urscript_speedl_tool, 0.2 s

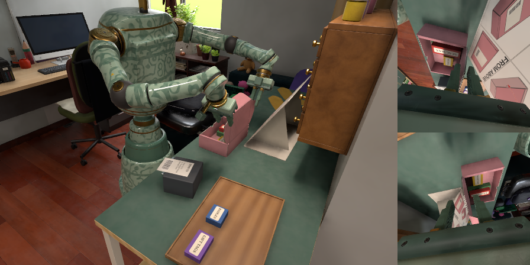R 103 428 794, 28 86 42, -84 1 55, 40. L 264 464 1039, -28 87 -41, 83 1 -55, 16. Base. Camera 629, 1 52 86, 100 -2 0

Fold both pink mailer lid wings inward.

speedl(in_tool([0.004, 0.002, 0.115, 0.00, 0.00, 0.00]), a=5) # right
rq_move(162) # right
speedl(in_tool([0.001, 0.003, 0.001, 0.00, 0.00, 0.00]), a=5) # left
rq_move(219) # left
set_base([0.000, 0.000, 0.00])
